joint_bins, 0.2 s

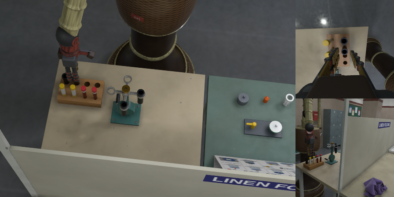R joints 11 26 42 88 0 24 57, 556 -104 129, 1 0 -100, -93 -37 0, 41. Torso joints 411. Camera 1308 532 1908, -40 -16 -90, -45 89 4

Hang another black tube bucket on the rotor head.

128 133 130 125 128 124 128 80 128
